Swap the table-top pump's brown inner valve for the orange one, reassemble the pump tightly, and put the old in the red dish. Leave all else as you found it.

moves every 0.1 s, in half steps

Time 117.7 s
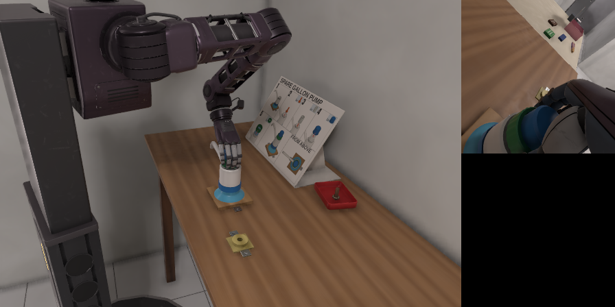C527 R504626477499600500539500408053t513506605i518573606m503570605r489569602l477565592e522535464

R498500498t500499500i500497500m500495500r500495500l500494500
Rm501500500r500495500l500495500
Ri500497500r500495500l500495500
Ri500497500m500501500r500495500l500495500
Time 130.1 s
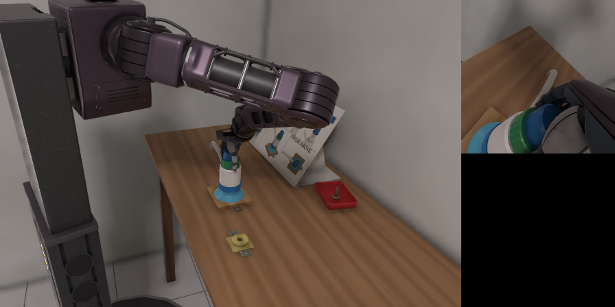C527 R503627477500600500461500592066t513500605i518579605m503579605r490578602l477578591e537552403

R500500500500442500500e514426575
R502500500500444498500e506464546
R500500502500444498500t500501500e499512515
R496498499500442500500
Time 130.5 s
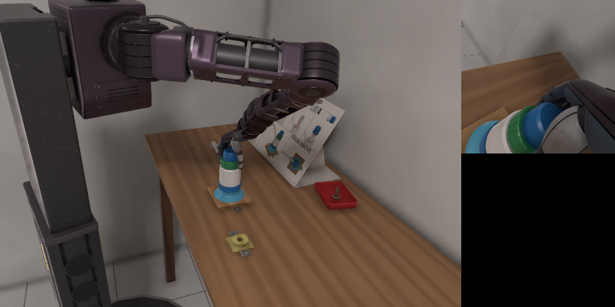C527 R504628477501600500429501571066t513500605i518578605m503579605r490579602l476579590e539544413

R496498499500436502500
R496498501500416502500
R496500501500398500500e494524565
R498500500500386500500
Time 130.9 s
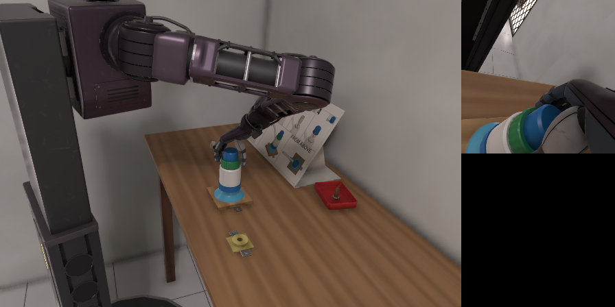C527 R503627477500600500403500526065t513501605i518578605m503579605r490579602l476579590e538551419

R498498500500384500500e487500597
R498498500500384500500e481490600
R498498500500384498500e475472608
R500500502500386498500e466456614
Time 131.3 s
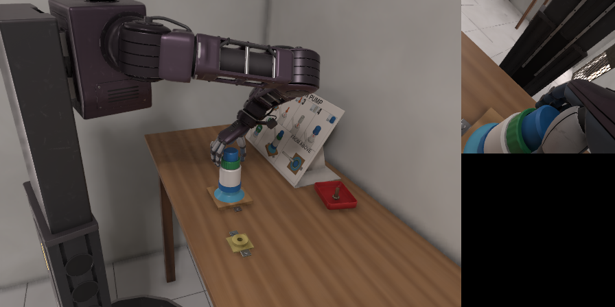C527 R503627477499600500413500450065t513501605i518578605m503579605r490579602l476579590e535549437

R500500500500386498500e462452605
R500500500500386498500
R498498500500386498500e461474572
R498498500500392500500e458464569
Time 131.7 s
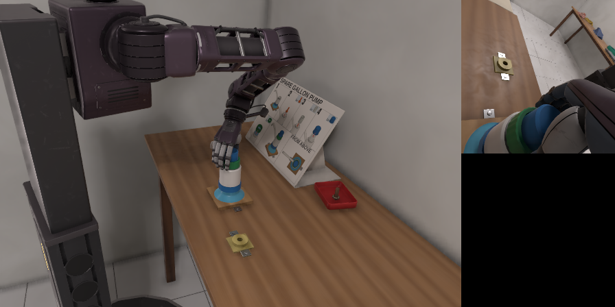C527 R504627477500600500472500404065t513501605i518578605m503579605r490579602l476579590e528542455

R498498500500400500500
R498500500500424500500
R498500500500452500500e482488522
R500500500500478500500
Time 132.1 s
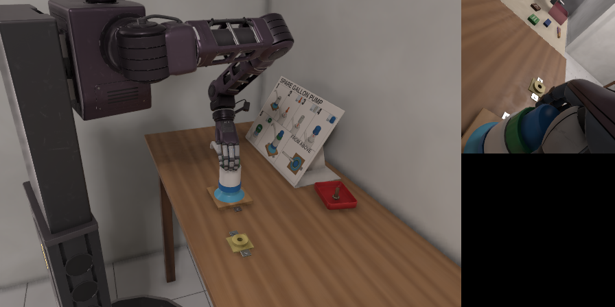C527 R504627477500600500525500403065t513501605i518578605m503579605r490579602l476579590e523537463

hold
R498500500
hold
Ri500498500m500499500r500499500l500499500
Rt500504500i500494500m500495500r500495500l500496502
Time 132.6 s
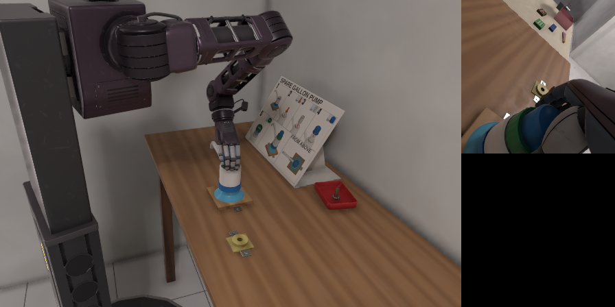C527 R504627477500600500528500404064t513501605i518577605m503578605r490578602l477578590e522537464

Ri500494500l500497501
Ri500494500m500495500r500495500l500492501
Rt500503500i500494500m500495500r500495500
Rt500503500i500494500m500495500r500495500l500494500
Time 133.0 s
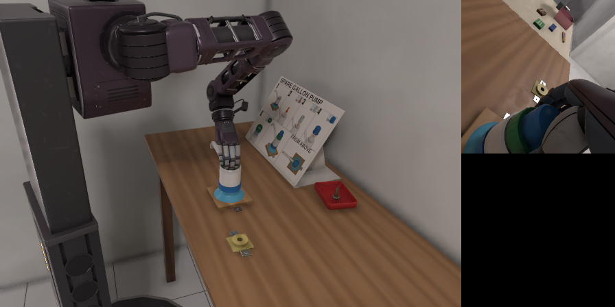C527 R504627477500600500528500404053t513505605i518570605m503572605r490572602l477570592e522537464

Rt500503500i500498500m500495500r500495500l500495500
Rt500499500i499500500m500495500r500495500l500495500
Rm500498500r500495500l500495500
Rt501519498i500490499m500495499l500499500
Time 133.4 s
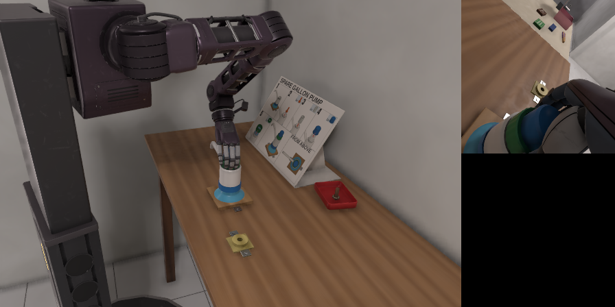C527 R504627477500600500528500404052t513505605i517570605m503569606r490565602l477564592e522537464

Rt502537492i500480497m501490497
Rt504547484i500474494m501486496
Rt504545485
R498498498500508498500t504546483i498471493m501482496r500496500l500497500
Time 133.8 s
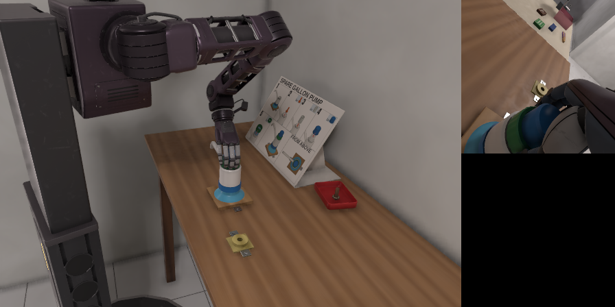C527 R504627478500600500528500404047t513509605i519569605m503569605r490564602l477565592e522537464

R498498498500522498500
R498500498500548500500
R497500497500576500500m501482495r500494499
R497500497500598500500e531518456
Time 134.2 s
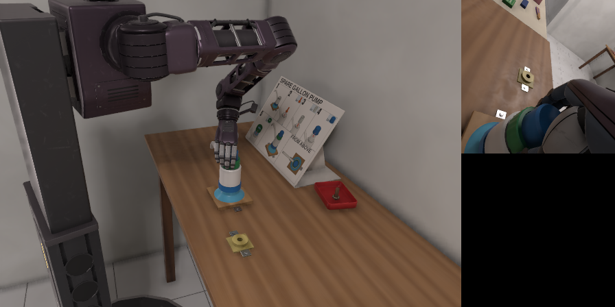C527 R504627477500600500491500400047t513509605i517568605m503568606r490561602l476562592e525539460

R497500497500610500500
R498500498502614500500e539512434
R498500498500616500500e539508426
R496500499500616500500e540516411
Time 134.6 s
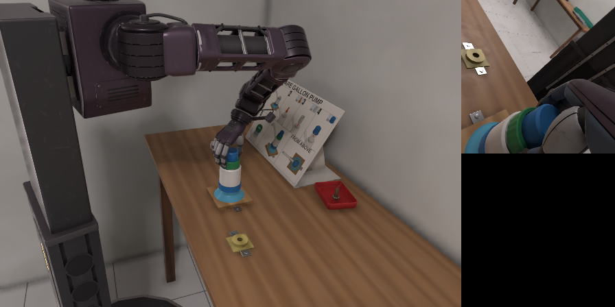C527 R504627477500600500425500434047t513509605i517568605m503568606r489560602l476562592e532541449

R496500499500618500500e540530393
R498500498500618500500
R498500498500618500500
R496500499500618500500
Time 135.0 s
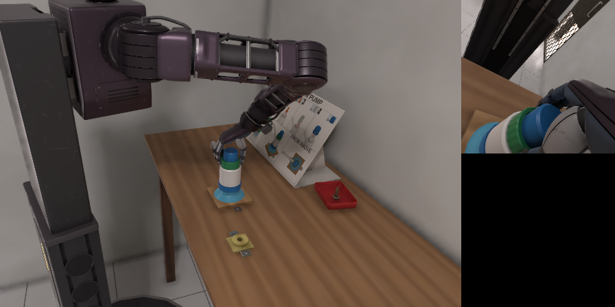C527 R503628477500600499400500507047t513509605i517568605m503568605r489560602l476562592e538545429

R498500498500616500500e511496412
R498500498500600500500e506494427
R498500498500572500500
R498500498502550500500
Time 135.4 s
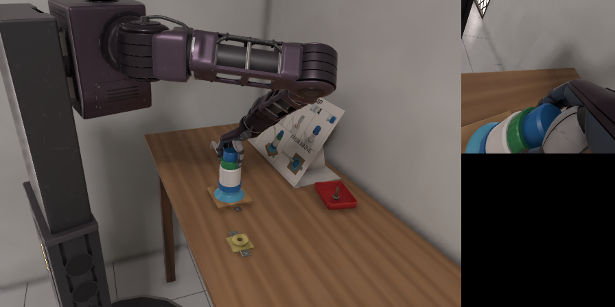C527 R503628477500600499421500562047t512509605i517569605m502568605r489561602l476562592e539544416

R498500498500540498500
R498500498500540498500e501462514
R496500499500538500500
R491500498500546502500
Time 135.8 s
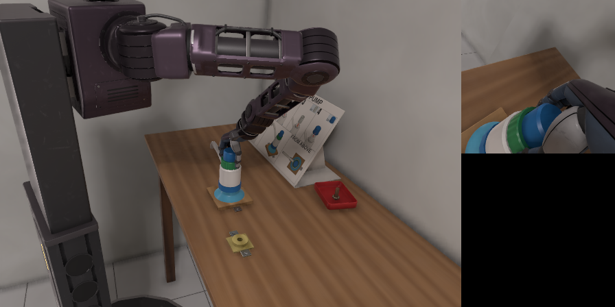C527 R503628478500600500440500580047t513509605i517569605m502568605r489561602l476562592e539538417

R494500499500556500500
R498500498500570498500
R498500498500574498500
R498500498500578498500
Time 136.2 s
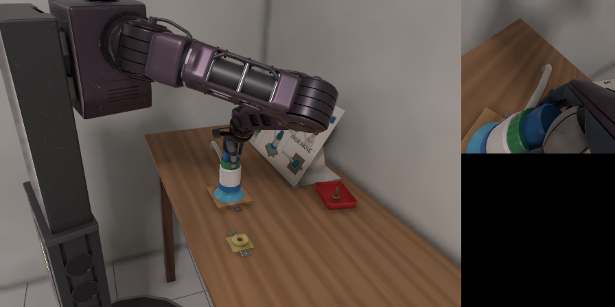C527 R503628478499600499481501598047t511509605i517568605m503568605r489561602l476562592e536556401

R500500498502572498500
R500500498502560498500
R500500498502544500500t508546482i499471492r501494499
R500500498500530500500
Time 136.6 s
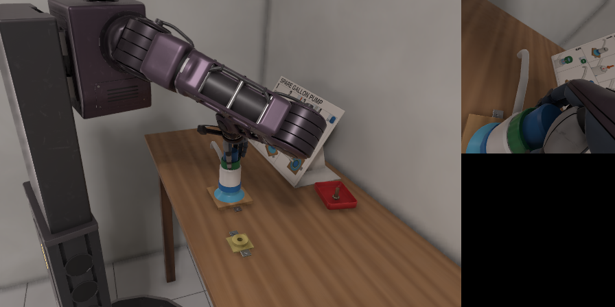C527 R503628478499600501517500599047t509509604i519568606m503569606r489562602l476562592e531567397

R500498498500518498500
Rt511546482
hold
hold
R500500498500512500500t513546482
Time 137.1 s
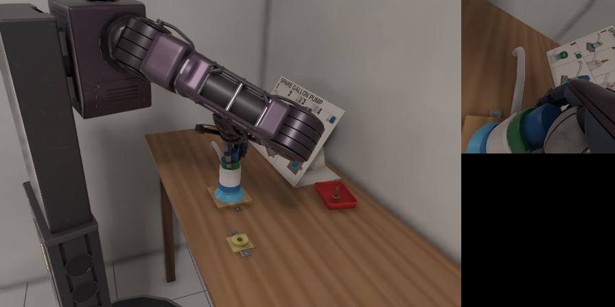C527 R503628478499600500521500598046t508509604i520568606m504569606r490562603l476562592e531568397

R500500498500520500500
R500500498498526500500
R500500498498526498500t516546482m499481495
hold
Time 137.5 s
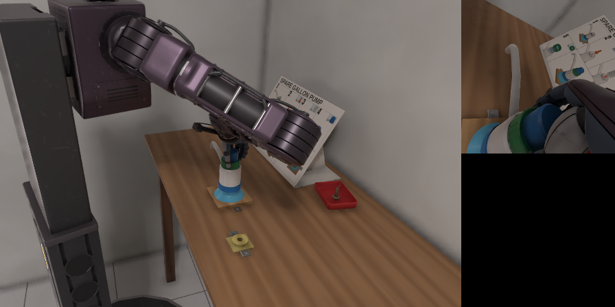C527 R503628478499600500533500594046t505510604i520568606m505569606r490563603l476562592e529571397

R500498498500510498500t519546481i496471491r500492498
hold
Rt521546481i496470491
hold
Rt512525495i498484497m499490498r501497499
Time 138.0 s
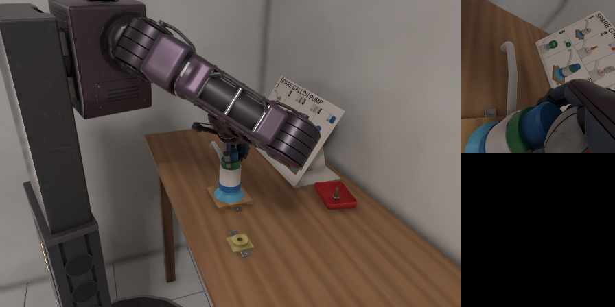C527 R504628478500600500535500593046t507510604i519569605m504569606r489560602l476562592e529571398

R496498499500504500500t499500500i501500500m500500501r500501500
R496498499500502500500t499498500i501502500m500502500r500503500l500502500
R496498501500500500500t500496500i500504500m500504500r500505500l500505500
Rt502488499i499509500m500510499r500513500l500512500
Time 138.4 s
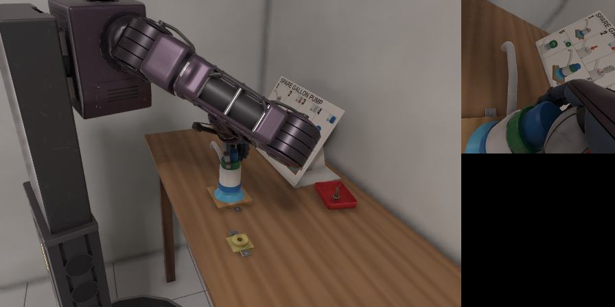C527 R504628477499600500536500593053t506507604i520573605m504573606r489564602l476566592e529571397

R496500501500498498500t504480498i498520497m500521498r500526500l500519496
R497494503500496498500t505482498i498516498m500517499r500524500l500518495
R497484503500496500500t504490499i499509499m500509500r501515499
R498466502500496500500t503498500
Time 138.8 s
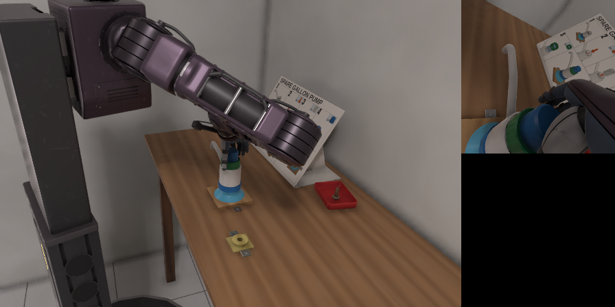C527 R503626478499600500534500594081t511488602i518590604m504591605r489589602l476586587e530571398

R498446500500494500500l500503498
R500426502500490500500
R504412509500488500500
R508410517500488500500i499499500
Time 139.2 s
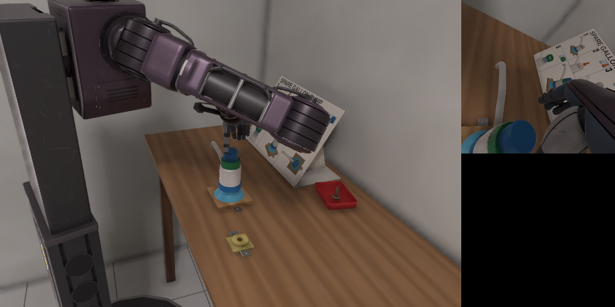C527 R504611478500600500527500596081t512489603i518590604m504590606r490590602l477585587e533564398

R511416524500488500500e522440518
R511434524500490500500
R511454520500492500500i500501500
R505474513
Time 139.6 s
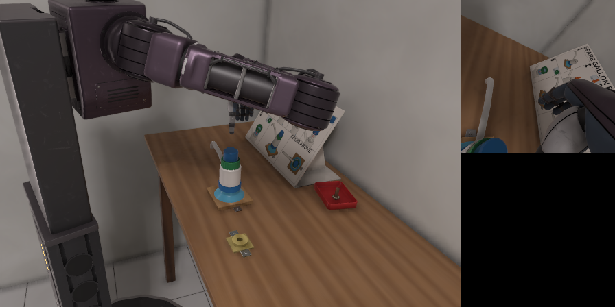C527 R506600482500600500521500598081t512489603i517590604m504590606r490590602l477585587e536554401

R502488508
hold
hold
hold
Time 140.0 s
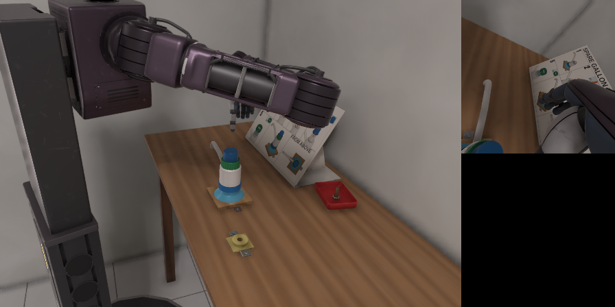C527 R507599483499600500521500598081t512489603i518589604m504590606r490590602l477586587e536553401

hold
hold
hold
hold
